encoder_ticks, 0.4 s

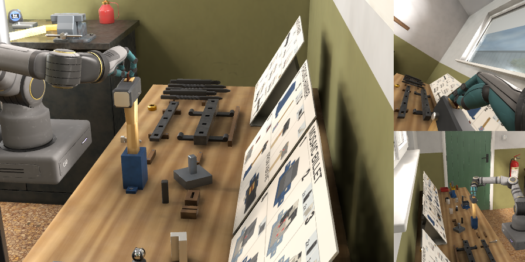R joints -78 -56 -97 85 23 87 -76, 390 -160 1060, 11 69 -72, 50 59 64, 0, tips 13 40 103, 21 38 104, 3 46 105. Torso joints 456. Camera 727 -1342 1396, -14 92 -36, 99 14 -2
1166,1408,948,3014,2314,3033,1185,0,13,40,103,21,38,104,3,46,105,456

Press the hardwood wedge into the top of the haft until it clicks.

1166,1403,944,3019,2309,3029,1179,0,15,53,96,17,31,101,4,38,101,455
